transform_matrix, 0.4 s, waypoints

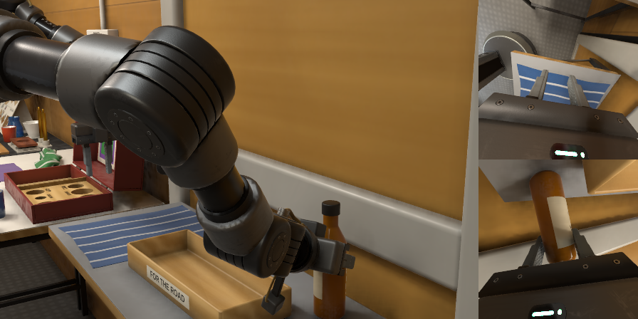R 499 -560 96, 89 14 -42, -15 99 0, 51. L 553 165 119, 0 -1 -100, 95 -30 1, 38. Base. Camera -243 -1044 462, 72 66 -22, 67 -74 -2
right matrix: -0.420 -0.152 0.895 0.499 -0.063 0.988 0.138 -0.560 -0.905 0.002 -0.424 0.096; gripper: 0.051
left matrix: 0.298 0.955 0.004 0.553 0.955 -0.298 -0.007 0.165 -0.005 0.006 -1.000 0.119; gripper: 0.038
base: 0.000 0.000 0.000

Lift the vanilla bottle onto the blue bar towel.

right matrix: -0.420 -0.152 0.895 0.490 -0.064 0.988 0.138 -0.557 -0.905 0.000 -0.425 0.126; gripper: 0.041
